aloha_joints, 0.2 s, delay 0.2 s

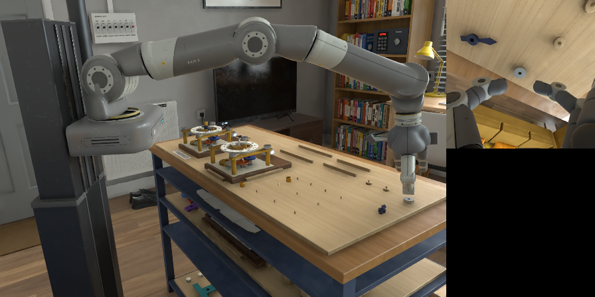R joints 8 73 9 41 -33 71 -80, 843 -79 58, 10 -6 -99, 49 87 0, 40, tips 0 -33 158, 30 124 158, 0 30 160, -30 124 157. Torso joints 835. Base. Camera 357 -942 461, -1 95 -30, 100 -1 -5
[0.141, 1.280, 0.164, 0.711, -0.579, 1.243, -1.398, 0.26, 0.000, -0.033, 0.158, 0.030, 0.124, 0.158, 0.000, 0.030, 0.160, -0.030, 0.124, 0.157, 0.835, 0.000, 0.000, 0.000]

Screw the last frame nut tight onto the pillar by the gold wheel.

[0.142, 1.281, 0.165, 0.714, -0.576, 1.231, -1.394, 0.26, 0.000, -0.033, 0.158, 0.030, 0.125, 0.157, 0.000, 0.030, 0.160, -0.030, 0.125, 0.157, 0.835, 0.000, 0.000, -0.001]
